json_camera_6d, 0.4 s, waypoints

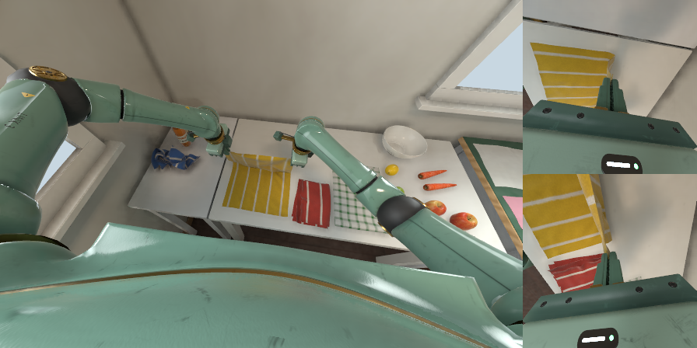R 128 -56 686, -4 28 96, 15 -95 28, 2. L -142 -92 711, 12 30 95, 20 -94 27, 3. Base. Head 8 60. Camera 746, 0 -50 -87
{"right": {"position": [0.128, -0.056, 0.686], "rotation": [-0.988, -0.152, 0.005, 0.147, -0.948, 0.281], "gripper": 0.002}, "left": {"position": [-0.142, -0.092, 0.711], "rotation": [-0.973, -0.157, 0.167, 0.198, -0.942, 0.269], "gripper": 0.003}, "base": [0.000, 0.000, 0.000], "head": [0.140, 1.046]}

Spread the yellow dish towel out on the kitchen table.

{"right": {"position": [0.123, -0.014, 0.693], "rotation": [-0.990, -0.136, 0.021, 0.137, -0.968, 0.209], "gripper": 0.000}, "left": {"position": [-0.146, -0.055, 0.718], "rotation": [-0.979, -0.152, 0.138, 0.179, -0.962, 0.207], "gripper": 0.000}, "base": [0.000, 0.000, 0.000], "head": [0.145, 1.044]}
